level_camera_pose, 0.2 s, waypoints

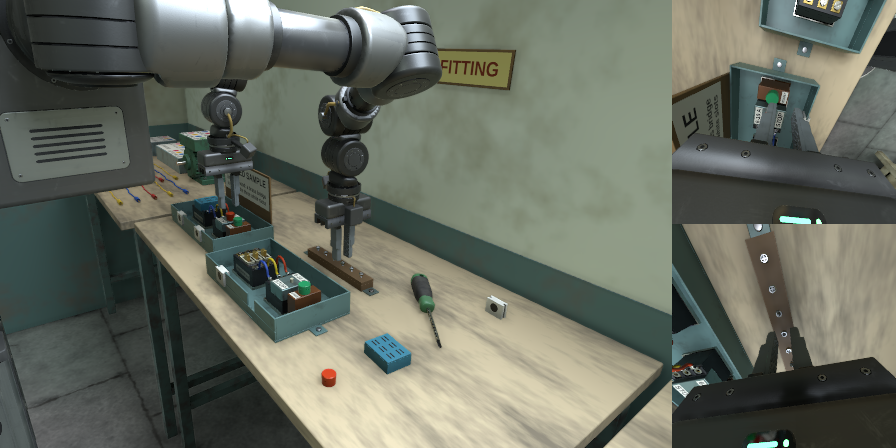R 21 403 862, 0 100 0, 81 0 59, 18. L -241 335 983, 1 100 0, -81 1 -59, 22. Camera 1272, 1 36 93, 100 -2 0
R505601466500600500581500559018 L440584496501600500419501441022

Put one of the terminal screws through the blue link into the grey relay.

R505603466
